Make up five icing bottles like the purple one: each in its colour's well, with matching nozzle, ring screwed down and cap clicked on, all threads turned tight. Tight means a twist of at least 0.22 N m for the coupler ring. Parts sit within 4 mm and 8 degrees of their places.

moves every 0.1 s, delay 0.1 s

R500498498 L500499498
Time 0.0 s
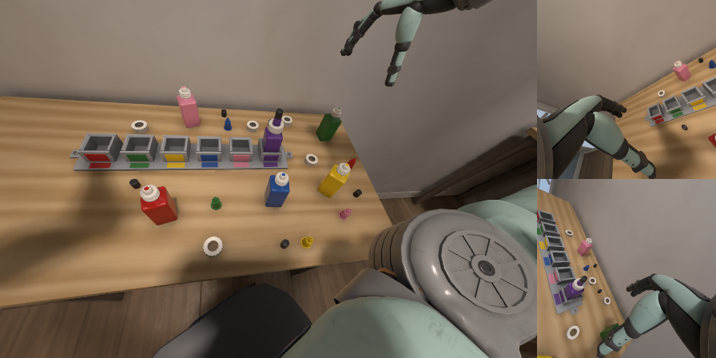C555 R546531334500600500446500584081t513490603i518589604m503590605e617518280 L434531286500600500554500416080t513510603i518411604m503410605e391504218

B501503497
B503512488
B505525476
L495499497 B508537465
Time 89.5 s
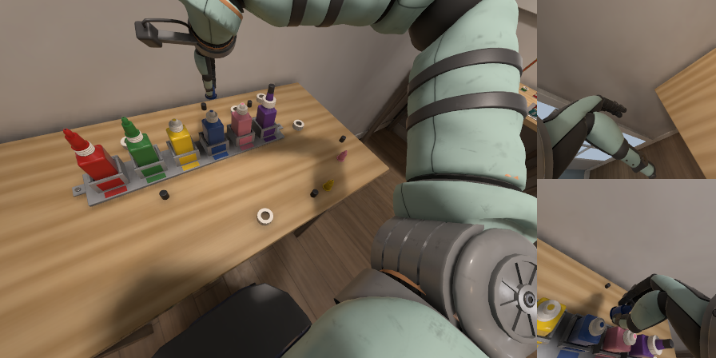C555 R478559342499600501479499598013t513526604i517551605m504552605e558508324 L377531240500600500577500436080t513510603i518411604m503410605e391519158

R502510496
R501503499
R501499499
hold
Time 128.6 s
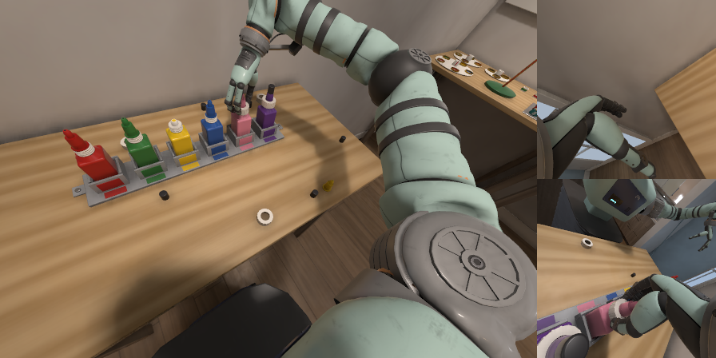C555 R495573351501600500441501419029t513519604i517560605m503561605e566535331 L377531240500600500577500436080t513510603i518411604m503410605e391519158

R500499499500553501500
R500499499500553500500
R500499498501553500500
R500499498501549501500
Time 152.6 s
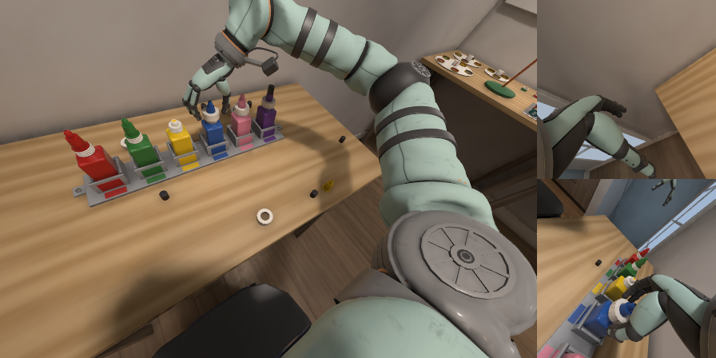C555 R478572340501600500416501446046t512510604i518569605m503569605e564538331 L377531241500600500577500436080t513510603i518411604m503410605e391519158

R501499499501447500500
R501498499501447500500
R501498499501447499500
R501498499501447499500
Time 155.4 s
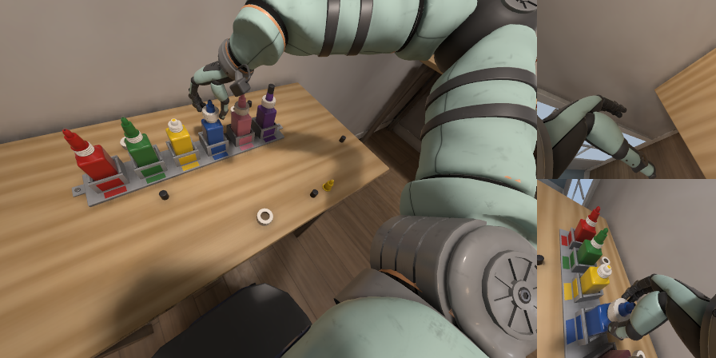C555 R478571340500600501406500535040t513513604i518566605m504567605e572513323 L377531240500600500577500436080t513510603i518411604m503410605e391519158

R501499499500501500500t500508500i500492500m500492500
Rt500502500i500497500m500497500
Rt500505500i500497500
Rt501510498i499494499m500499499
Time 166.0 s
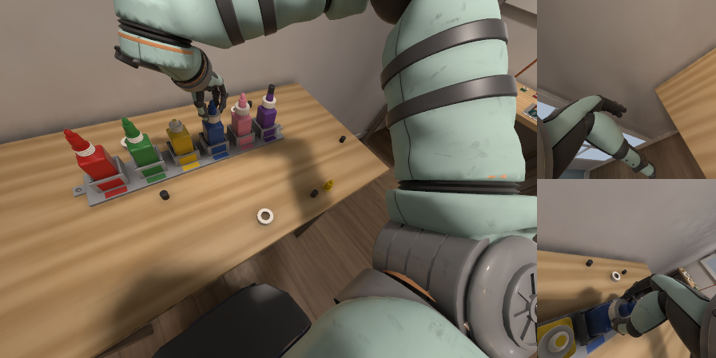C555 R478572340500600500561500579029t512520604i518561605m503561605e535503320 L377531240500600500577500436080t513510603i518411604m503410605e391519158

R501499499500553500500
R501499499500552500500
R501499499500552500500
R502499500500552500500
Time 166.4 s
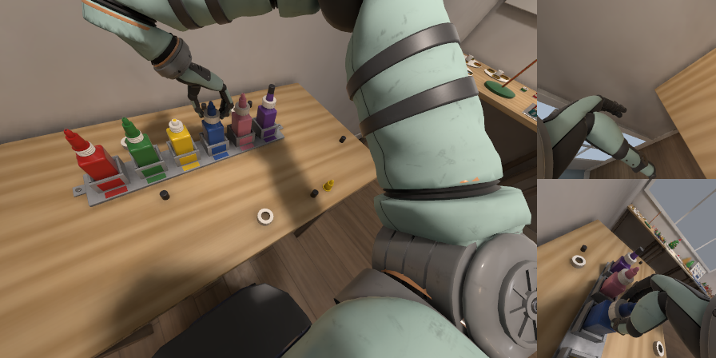C555 R478572340500600500600500510029t512520604i518561605m503561605e523508318 L377531240500600500577500436080t513510603i518411604m503410605e391519158

R502499500500552500500
R502499500500552500500
R502500499500552500500
R502500499500552500500e517529518
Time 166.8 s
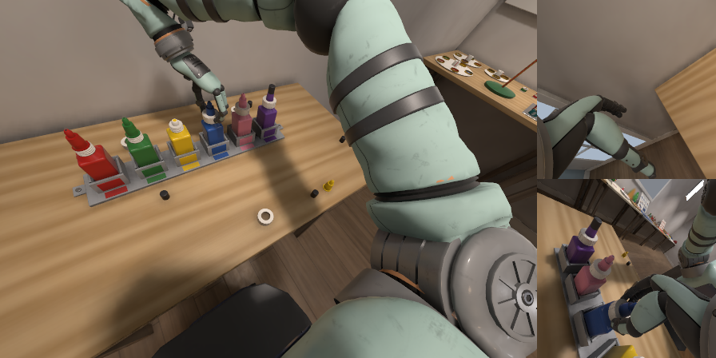C555 R478572340500600500576500435029t512520604i518561605m503561605e523516322 L377531240500600500577500436080t513510603i518411604m503410605e391519158

R502500499500552500500
R503500500501552500500
R503500500501553501500
R502499499500553501500
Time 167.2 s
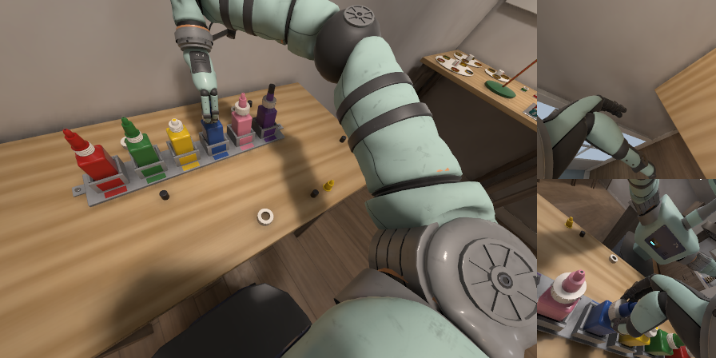C555 R478572340501600501506501400029t512520604i518560605m503561605e538529330 L377531240500600500577500436080t513510603i518411604m503410605e391519157

R502499499500553501500
R501499499500553501500
R501499499500553501500t503518495
R501499499501553501500
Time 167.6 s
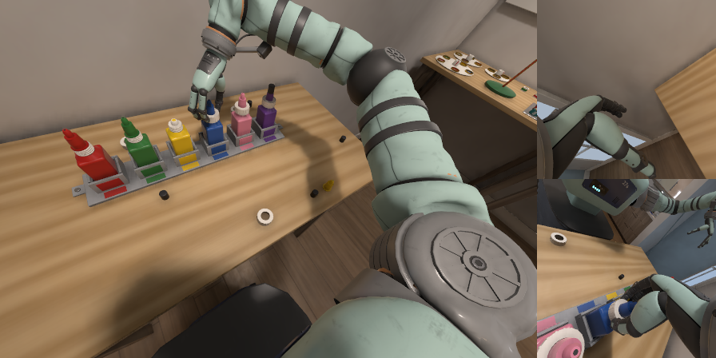C555 R478572340502600500432501427029t512520604i518560605m503561605e558537332 L377530240500600500577500436080t513510603i518411604m503410605e391519158

R500499498501553502500
R500499499501553502500
R501498499501553501500
R500498498501540501500
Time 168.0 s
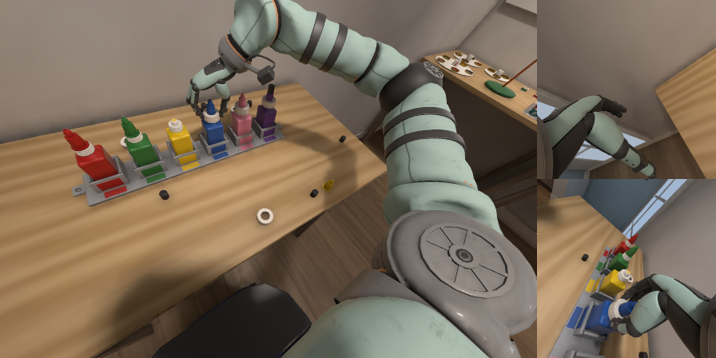C555 R478572340502600500401501490028t513520604i518561605m503561605e570537330 L377530240500600500577500436080t513510603i518411604m503410605e391519158

R500498498501518502500
hold
hold
R501498499500500500500
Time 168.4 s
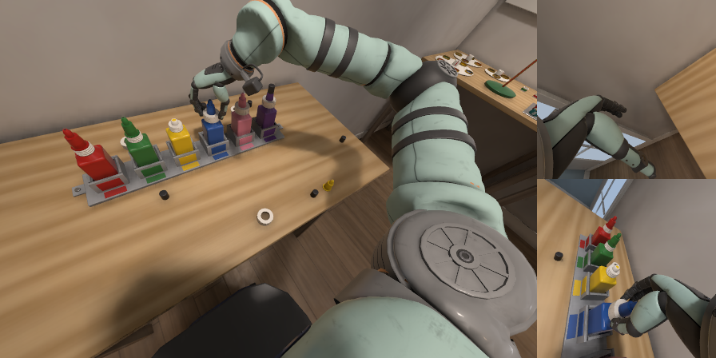C555 R478572340500600500401500516028t513520604i518561605m503561605e574535328 L377530240500600500577500436080t513510603i518411604m503410605e391519158

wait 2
Rt501509498i499494499m500497499
Rt499500500i500499500m500499500
Rt500499500i500501500m500501500
Rt500499500i500502500m500502500
Rt500499500i500502500m500503500
Rt500498500i500503500m500503500
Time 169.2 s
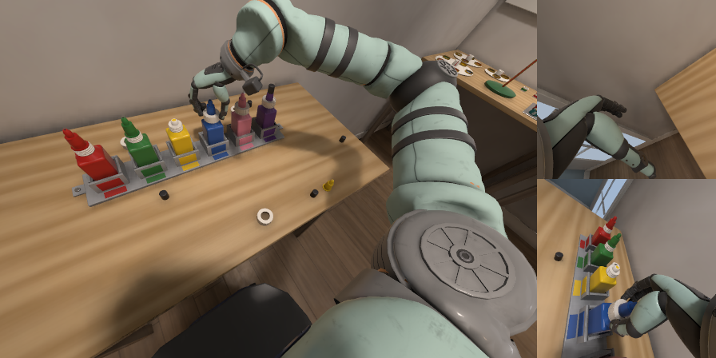C555 R478572340500600500401500516034t512517604i518563605m503564605e574535328 L377531240500600500577500436080t513510603i518411604m503410605e391519158

Rt500497500i500503500
Ri500502500m500501500
Ri500499500
Rt500499500i500499500
R501499499500488500500t500495500i500504500m500504500
R501499500500467499500
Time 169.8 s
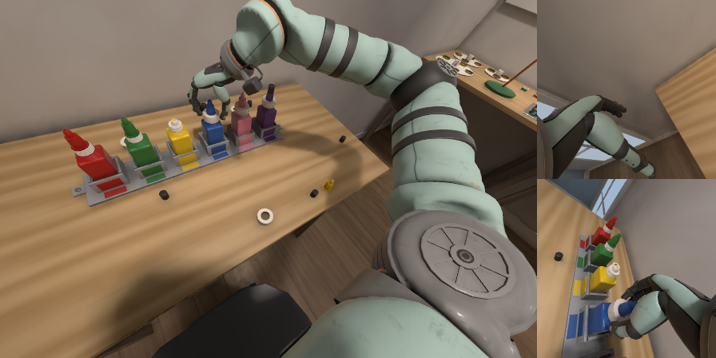C555 R478572340500600500401500516038t512514604i518565605m503565605e574535328 L377531240500600500577500436080t513510603i518411604m503410605e391519158

R501499500500452499500
R500498500500447500500
R500498500500447501500
R500499499500447501500
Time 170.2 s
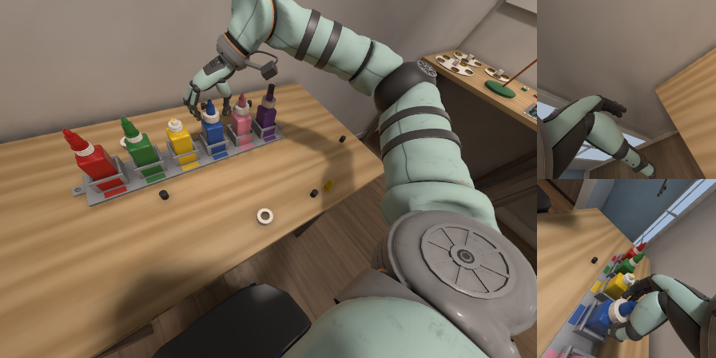C555 R478572340501600500411501455046t512510604i518569605m503569605e566538331 L377530240500600500577500436080t513510603i518411604m503410605e391519158

R501499499501447500500
R501498499501447500500
R500498499501447499500
R500498499501446499500
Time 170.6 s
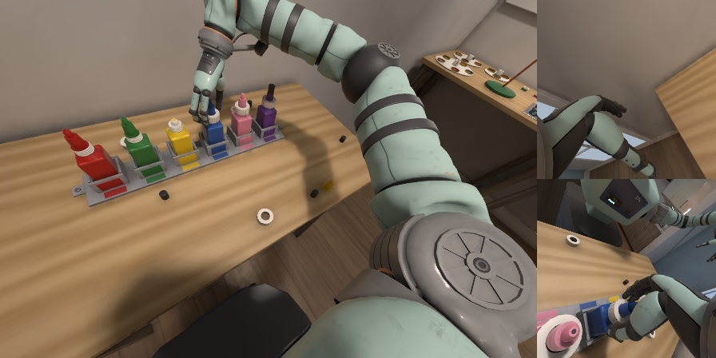C555 R478572340500600500471499404046t512510604i518569605m503569605e547534332 L377530240500600500577500436080t513510603i518411604m503410605e391519158

R501498499501447499500
R501498499501447500500
R502498499502446500500
R502498500502447499500
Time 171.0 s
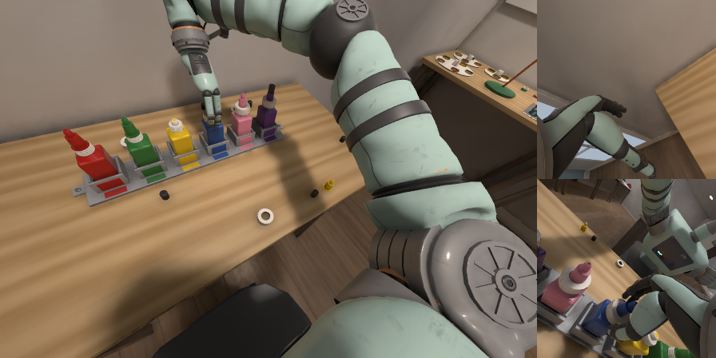C555 R478572340499600499558500419046t512510604i518569605m503569605e525519324 L377531240500600500577500436080t513510603i518411604m503410605e391519158

R503499500502447499500
R503499500501446499500
R503499500501446499500
R502499500500447500500
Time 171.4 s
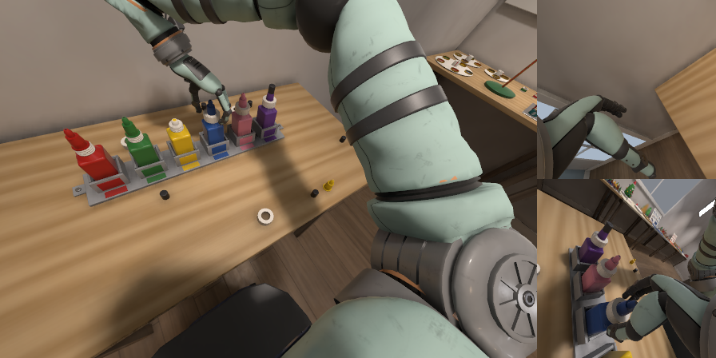C555 R478572340500600500599500487046t512510604i518569605m503569605e522509319 L377531240500600500577500436080t513510603i518411604m503410605e391519158

R502498500500448500500
R502498499500448500500
R501498499500447500500e527492505
R501498500500448500500
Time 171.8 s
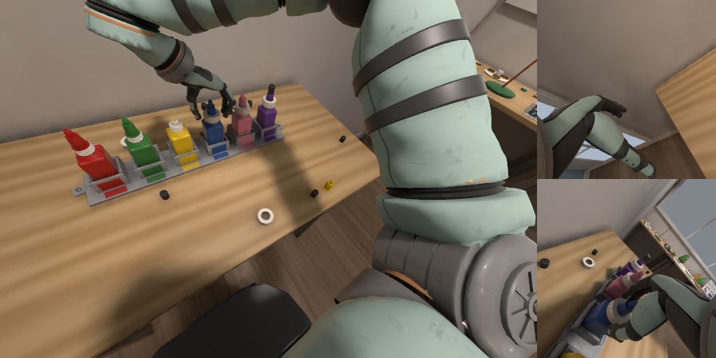C555 R478572340501600500578499563046t512510604i518569605m503569605e532503319 L377531240500600500577500436080t513510603i518411604m503410605e391519158

R502499500500448501500
R502499499499448501500
R501498499499448500500
R501499500500448500500
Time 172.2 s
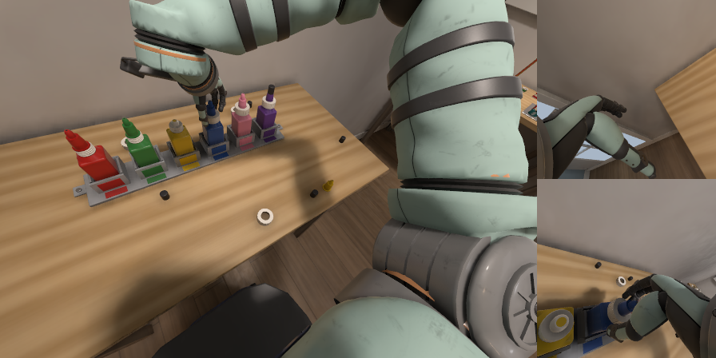C555 R478572340501600500507500600046t512510604i518569605m503569605e549504322 L377531241500600500577500436080t513510603i518411604m503410605e391519158

R502499500500448501500t501503500i500499500m501499500
R502499500499448501500t501510499i500494499m501497499
R502499501499448500500t500503500i500498500m500499500
R502499501499448500500t500510499i500494500m500496500
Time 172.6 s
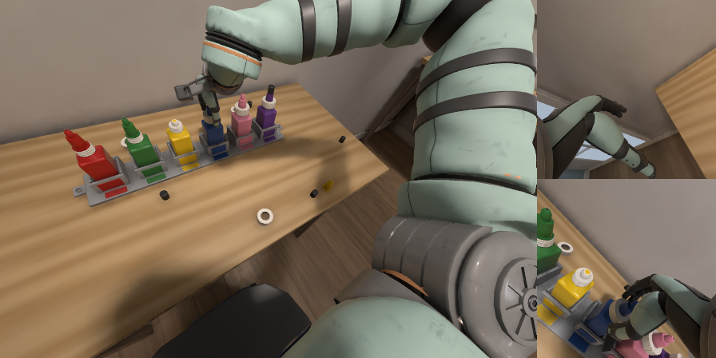C555 R478573340501600501441500581042t513513604i518567605m504568605e564509323 L377531241500600500577500436080t513510603i518411604m503410605e391519158

R501498501499460501500t500497500i500501500m500499500
R501498502499482502500i500501500m500499500
R501498501
hold
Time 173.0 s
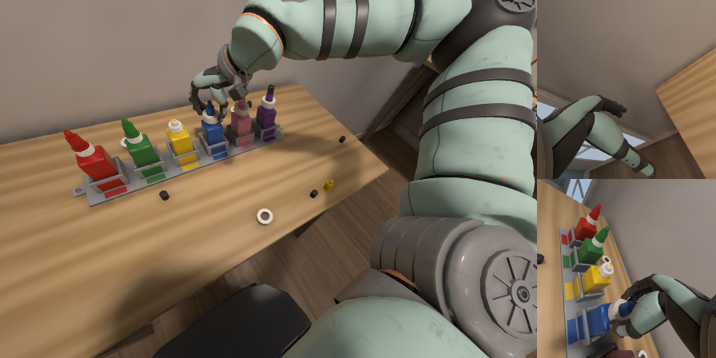C555 R478573340500600501407500536039t513514604i518566605m504566605e572514323 L377531241500600500577500436080t513510603i518411604m503410605e391519158

Rt500504500i500495500m500495500
R501499500500500500500
hold
Rt500504500i500496500m500495500
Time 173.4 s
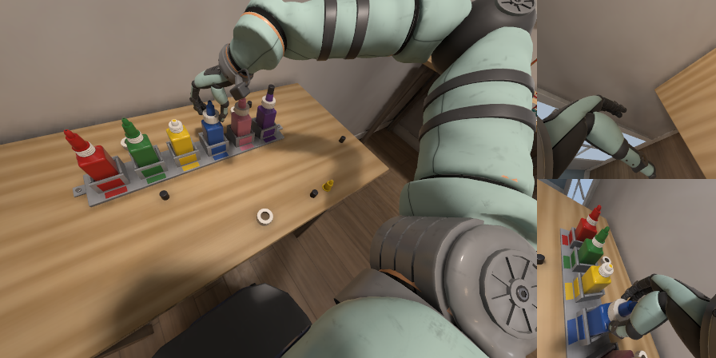C555 R478572340500600501407500536033t513517604i518562605m504562605e572514323 L377531241500600500577500436080t513510603i518411604m503410605e391519158

Rt500499500i499500500m500500501
Rt501511498i499493499m500497499
Rt502523493i499485496m500493497
Rt503531489i500480494m500490496
R501499499500511500500
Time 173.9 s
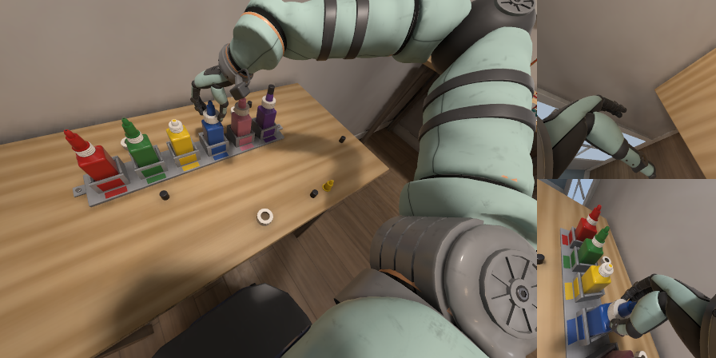C555 R478573340500600500407500536029t513519604i517561605m503561605e572514323 L377531241500600500577500436080t513510603i518411604m503410605e391519158

R501499498500530499500t503530489i499479493m501488496
R501499498500543499500
R500499499500547500500
R500499499501548501500e464483499
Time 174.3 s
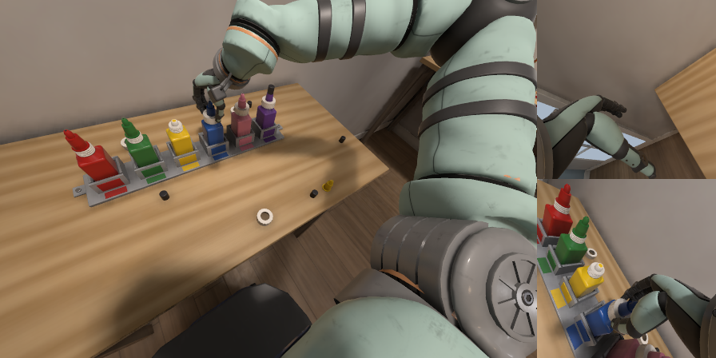C555 R478573340501600500434501575028t512520604i518560605m504560605e565510324 L377531241500600500577500436080t513510603i518411604m503410605e391519158

R501499499501549500500
R501499499501542500500
R501499499501529500500
R502499499500520499500
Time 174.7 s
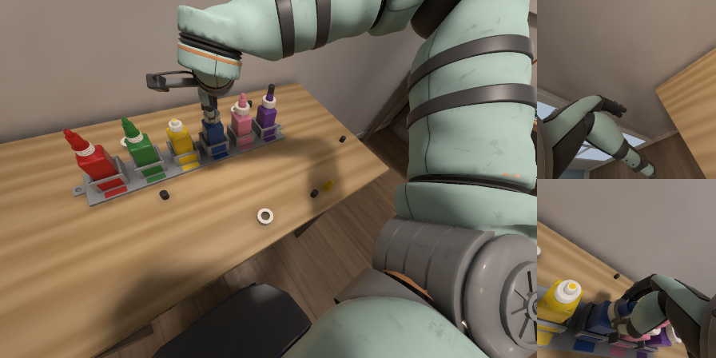C555 R478572340500600501493499600028t511520604i518560605m504560605e551504322 L377531240500600500577500436080t513510603i518411604m503410605e391519158

R503499499500517499500
R503499498500517500500
R503499498500517500500
R503499499500517500500t509530489i499481494
